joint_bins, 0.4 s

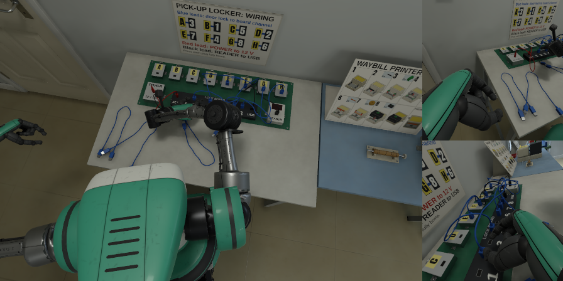R joints 111 7 -127 89 66 -108 -153, 573 -142 85, 73 -32 -60, -35 -94 7, 9, tips 17 32 123, 15 67 126, 7 44 63, -10 43 56, -22 41 51. L joints 75 98 -63 88 144 -74 -26, 424 431 215, -19 -58 -79, -92 38 -5, 9, tips 15 -29 124, 15 -64 126, 7 -43 74, -10 -40 66, -21 -39 59. Torso joints 207. Base. Camera 43 -156 1061, 32 -4 -95, -14 -99 0

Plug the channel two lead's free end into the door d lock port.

159 137 143 152 146 111 120 32 127 125 129 128 128 128 128 128 134 128 127 134 128 126 132 128 128 128 128 128 128 128 25 128 128 128 128 128 128 128 128 128 128 128 128 128 128 128 128 128 128 128
